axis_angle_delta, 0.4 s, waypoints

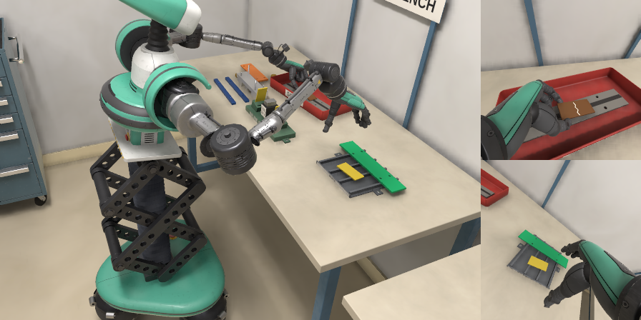R 494 -401 1069, 1 0 -100, 100 0 1, 96, tips 15 -12 123, 21 106 124, 4 106 125, -13 107 122, -28 104 102. L 709 172 887, 9 -57 -82, -99 -15 0, 22, tips 16 -21 124, 15 -72 125, 6 -45 63, -10 -43 56, -22 -42 51. Base. Camera -258 -1314 1750, 34 74 -58, 92 -40 2

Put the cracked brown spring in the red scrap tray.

right position: 0.0 0.0 0.0; index: -0.1 0.0 0.0; middle: 0.0 -0.8 0.0; ring: 0.0 -0.4 0.1
left position: 0.0 -0.1 -0.3; rotation: 0.91 -0.32 -0.27 0.6; gripper: 0.7; thumb: 0.0 -1.2 -0.2; index: 0.1 1.1 -0.2; middle: 0.0 0.0 0.0; ring: 0.0 0.0 0.0; little: 0.0 0.0 0.0
base: 0.0 0.0 0.0
